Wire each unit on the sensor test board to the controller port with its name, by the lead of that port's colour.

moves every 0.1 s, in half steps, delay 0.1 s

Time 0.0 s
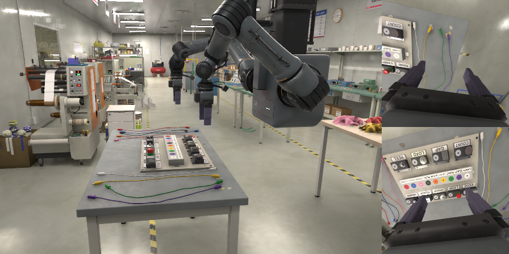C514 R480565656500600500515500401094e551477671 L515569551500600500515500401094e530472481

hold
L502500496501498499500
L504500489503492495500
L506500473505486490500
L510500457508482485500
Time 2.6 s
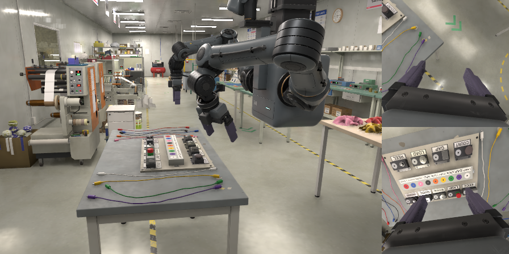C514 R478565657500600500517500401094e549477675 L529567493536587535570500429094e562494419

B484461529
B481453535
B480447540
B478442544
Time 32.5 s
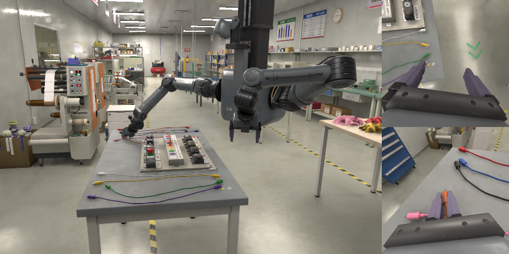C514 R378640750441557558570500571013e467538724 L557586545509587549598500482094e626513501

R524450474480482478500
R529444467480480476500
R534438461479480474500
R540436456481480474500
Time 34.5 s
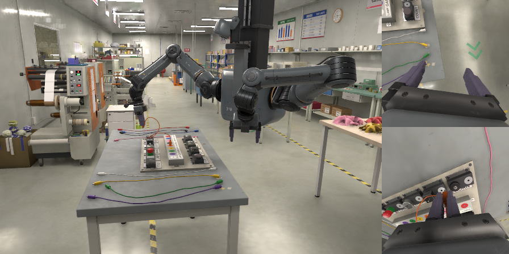C514 R423611707523597499504500600013e471497707 L557586545509587549598500482094e626513501

R532502477499480468500
R525510484501482470500
R519520490504482474500
R512538497502488482500
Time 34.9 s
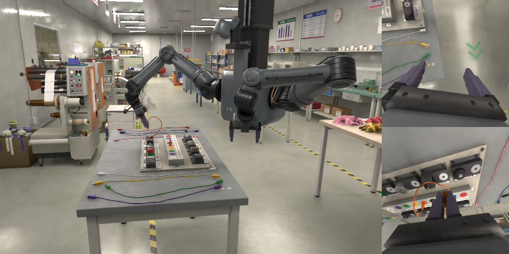C514 R430613703545589504489501599013e461501693 L557586545509587549598500482094e626513501

R506552499501494490500
R502554502
R500548500
R500536500500500500500
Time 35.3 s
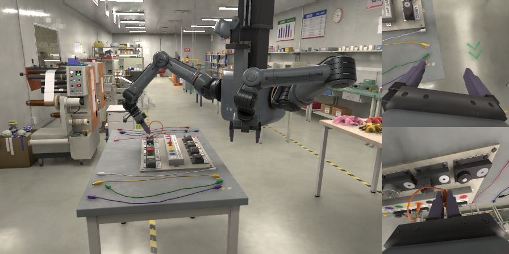C514 R431623702551585507485501599013e456510691 L557586545509587549598500482094e626513501

R500522500
R498510500
R498504500
hold
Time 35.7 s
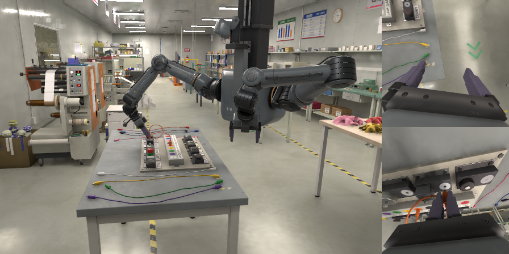C514 R431628702552585507485501599013e454512691 L557586545509587549598500482094e626513501

hold
hold
hold
hold
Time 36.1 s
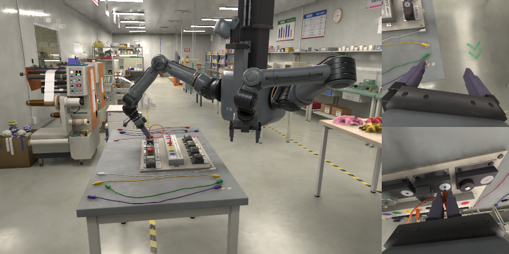C514 R431628702552585507485501599013e454512691 L557586545509587549598500482094e626513501

hold
R502504502500500498500
R504510502502500496500
R504514502
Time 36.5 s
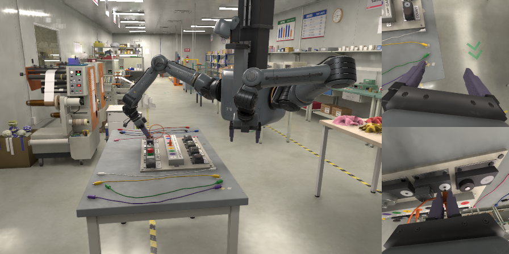C514 R432629703553584508485501599013e454514691 L557586545509587549598500482094e626513501

R500512500
R500510500
R500510500
R504512500
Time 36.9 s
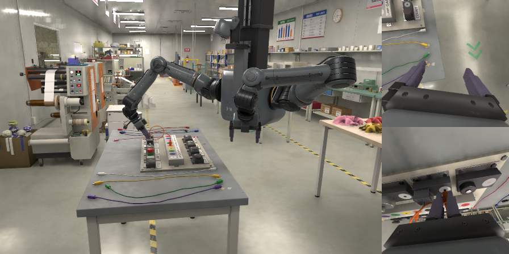C514 R432631703553584508485500599013e453515690 L557586545509587549598500482094e626513501

R506512499
R508512501
R510516503498500498500
R508518503499500494500
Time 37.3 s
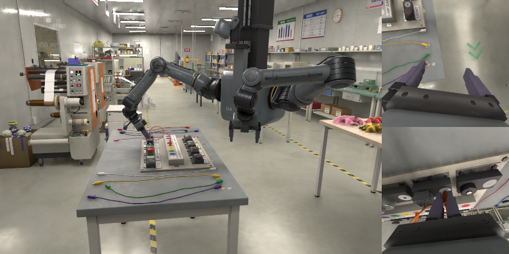C514 R432632702554584507485501599013e453516691 L556586545509587549598500482094e626513501

R508520503501500492500
R511520505498500500500
R512520503493500507500
R516524502497500510500
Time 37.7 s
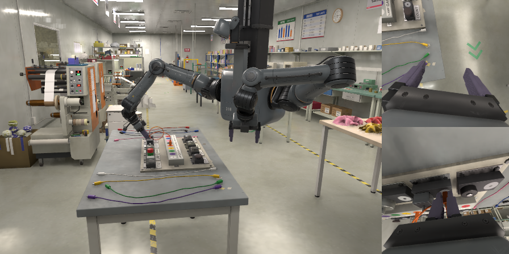C514 R431633703555583505485504599013e452517691 L556586545509587549598500482094e626513501

R516526502503500512500
R516526502505500506500
R514524503502500498500
R508512501500500500500
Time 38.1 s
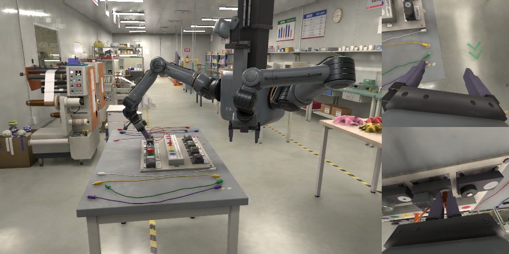C514 R432633703554584508484501599013e452517691 L556586545509587549598500482094e626513501

R502498500501500506500
R502496500
R500496500
hold
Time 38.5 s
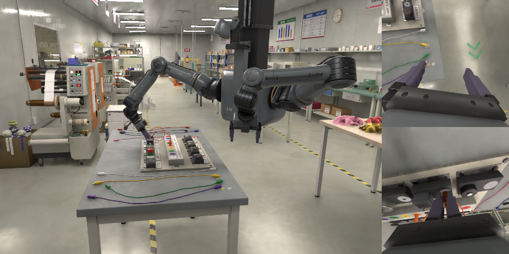C514 R432633702551586508484501599013e454515692 L557586545509587549598500482094e626513501

hold
hold
hold
R500498500500502498511
R500500500
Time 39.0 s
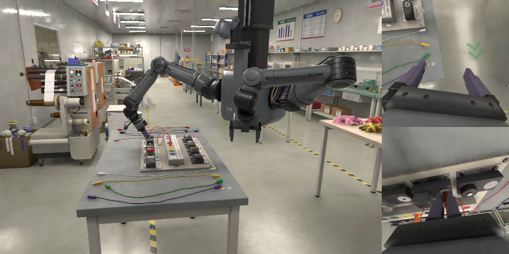C514 R432633702551586508484500599013e453515692 L557586545509587549598500482094e626513501

hold
hold
hold
hold
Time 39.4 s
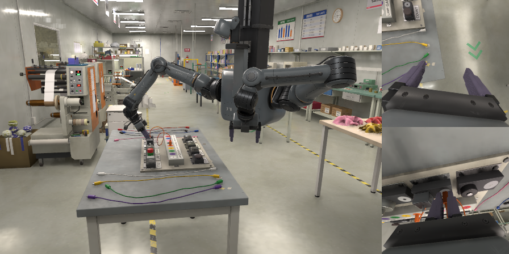C514 R432633702552585507485501599024e453516692 L557586545509587549598500482094e626513501

hold
hold
R498490498500498500508
R494474499
R486450497
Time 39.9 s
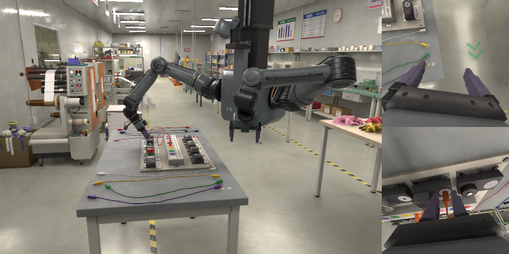C514 R431631702552585508484501599032e454514691 L557586545509587549598500482094e626513501

R484432500
R478422500498500504500
R474422502497496508500
R469438507492492517500
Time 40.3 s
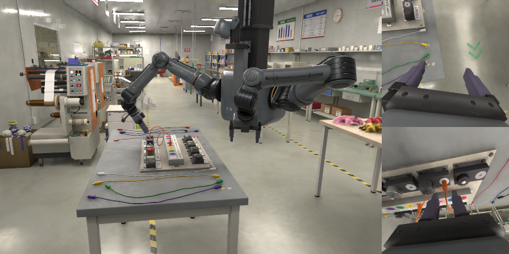C514 R427616702549587507484501599032e458504689 L557586545509587549598500482094e626513501

R461460514486488525500
R452480525485486530500
R447496531485484530500
R437502536485484532500
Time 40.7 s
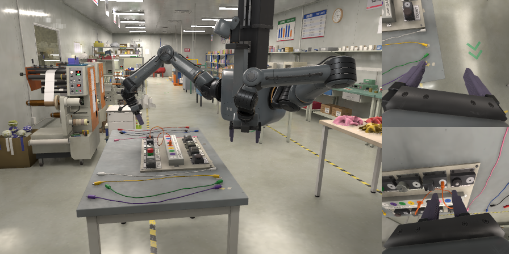C514 R418608706531595502474507596032e465499698 L557586545509587549598500482094e626513501

R430504541485486532500
R428506543485486532500
R428510543485484532500
R428520543485484534500
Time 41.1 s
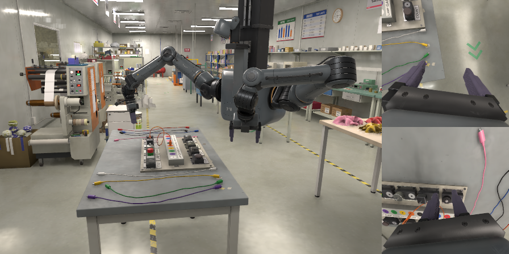C514 R402609715508599492461510591032e468503708 L557586545509587549598500482094e626513501

R428532543485486534500
R428546541485486532500
R428556541485484534500
R431564539485484534500
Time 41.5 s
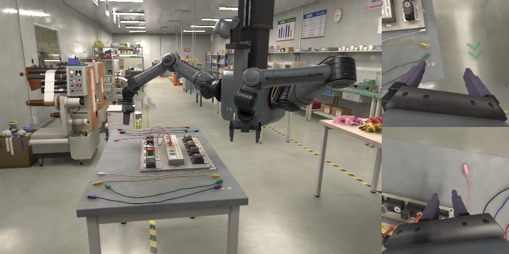C514 R386617724486597480448509585032e467518718 L557586545509587549598500482094e626513501

R437570536485486534500
R445568529485486534500
R454560522485486532500
R467548515485486530500
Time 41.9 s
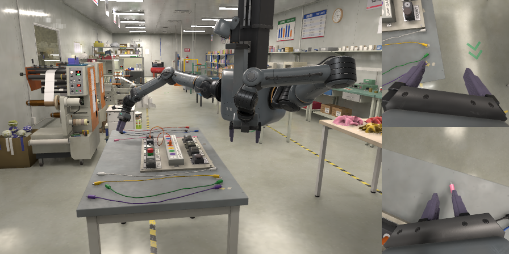C514 R373631732466588467437504577032e466541724 L557586545509587549598500482094e626513501

R478536506488488525500
R488522499494492517500
R496514498
R498508500498500502500
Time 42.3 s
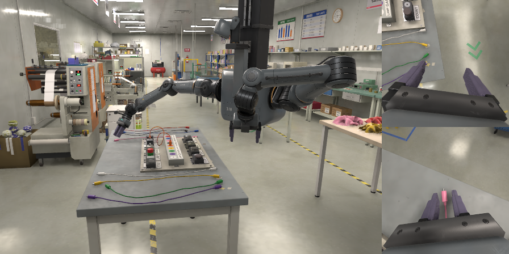C514 R369638733456579458430500572032e466552724 L557586545509587549598500482094e626513501

hold
hold
hold
R502500498500504500500
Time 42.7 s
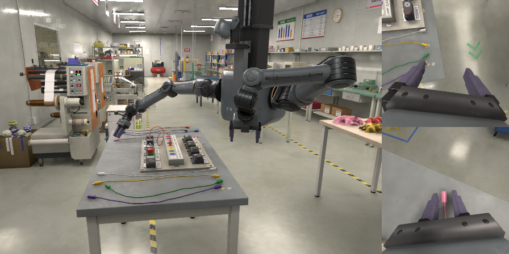C514 R369638733456579457430500572032e466553724 L557586545509587549598500482094e626513501

R504502496500508500500
R506502495500508500500
R506504495500508500500
R504514496
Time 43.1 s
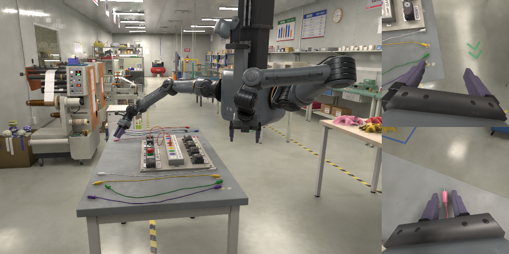C514 R370639732454579460434500575032e467549725 L557586545509587549598500482094e626513501

R500522498
R500524500
R500516500
R500508500
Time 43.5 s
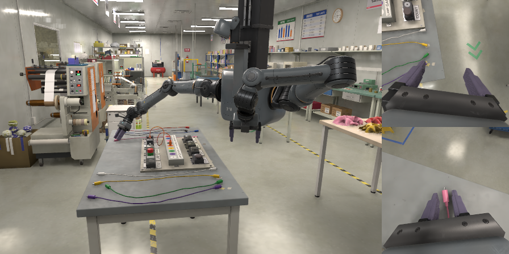C514 R370643732453579460435500576032e466552724 L557586545509587549598500482094e626513501

R500502500
hold
hold
R500502500500500500468
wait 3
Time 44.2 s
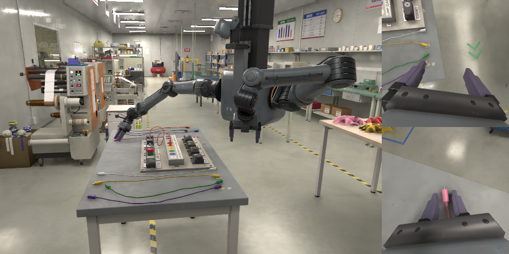C514 R370644732453579460435500576033e466553724 L557586545509587549598500482094e626513501

hold
hold
hold
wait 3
R502498500
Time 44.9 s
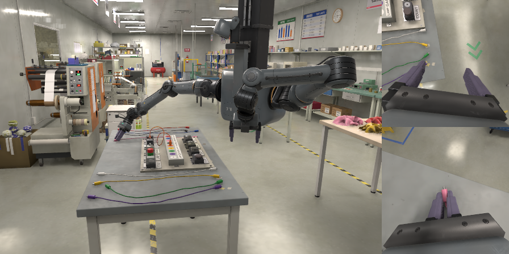C514 R370644732453579460435500576013e466553724 L557586545509587549598500482094e626513501

R504490500500502498500
R510480497499506492500
R518468496500512484500
R529458493500516474500
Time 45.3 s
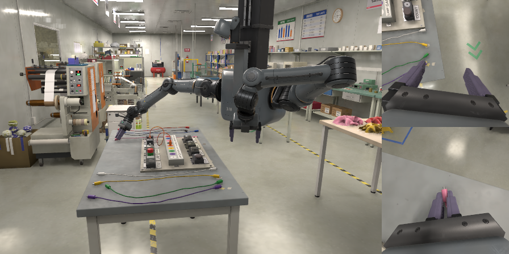C514 R373640731456582462439504579013e467545725 L557586545509587549598500482094e626513501

R543448488499518470500
R554440481501520468500
R564434478501520466500e524404496
R570432477499520466500
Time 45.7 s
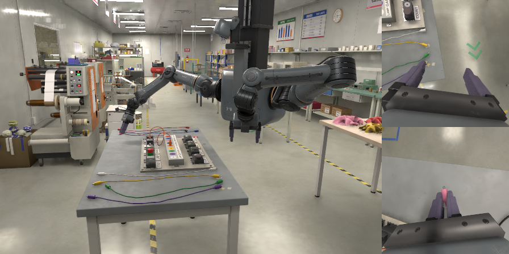C514 R384627728471590468455516588013e471524725 L557586545509587549598500482094e626513501

R572432477499520468500
R572438475499520468500
R572446475499520466500
R572458475499520466500
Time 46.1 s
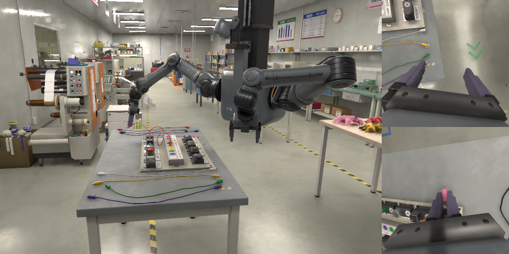C514 R400613723489595471474525593013e477507722 L557586545509587549598500482094e626513501

R572468475499522466500
R572478473499522468500
R572486473499520468500
R572494473499520466500
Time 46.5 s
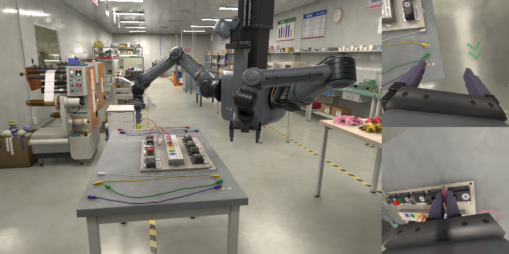C514 R416608717507595471496529596013e480499719 L557586545509587549598500482094e626513501

R572498475499520466500
R572500475501520468500
R570498473501520468500
R570498471499520468500
